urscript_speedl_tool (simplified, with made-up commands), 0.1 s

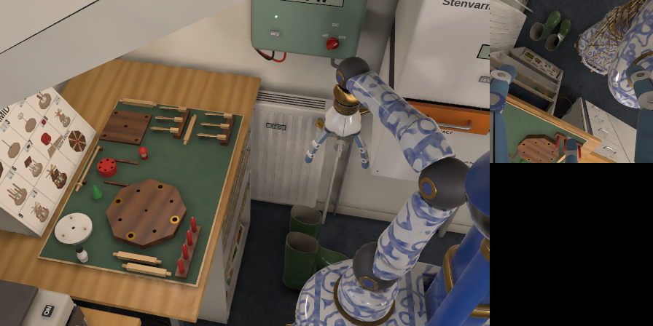R 239 989 872, 0 100 0, -12 0 -99, 142, tips 0 -82 147, 71 41 147, -71 41 147. Base. Camera 2062, 0 77 64, 100 0 0

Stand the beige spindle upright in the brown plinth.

speedl(in_tool([0.000, 0.000, 0.000, 0.00, 0.00, 0.00]), a=5)
rq_move(0)
set_thumb([0.000, 0.000, 0.000])
set_index([0.000, 0.000, 0.000])
set_middle([0.000, 0.000, 0.000])
set_base([0.202, -0.035, -0.09])
